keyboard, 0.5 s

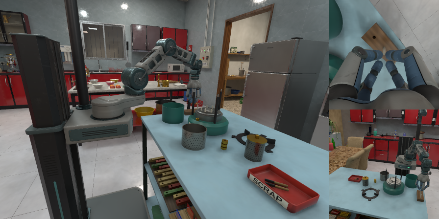R 220 271 1133, 0 100 0, 91 0 41, 17, tips 0 -18 157, 17 0 157, 0 18 157, -18 0 157. Base. Camera 374, 1 29 96, 100 -2 0

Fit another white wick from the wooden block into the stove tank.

> f26
